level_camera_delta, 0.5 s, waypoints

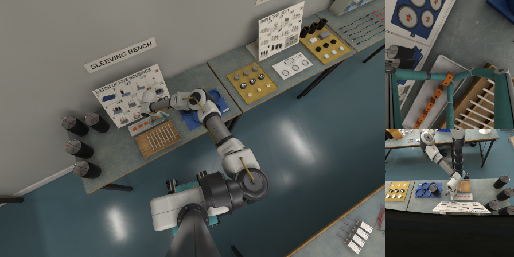R -247 1170 515, 0 100 0, 49 0 -87, 14, tips 0 -15 165, 10 7 165, -10 7 165. Base. Camera 1158, 0 93 36, 100 0 0

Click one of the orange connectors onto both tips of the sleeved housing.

R500505500500500500486t500512494i490492495m510492495 B500500500
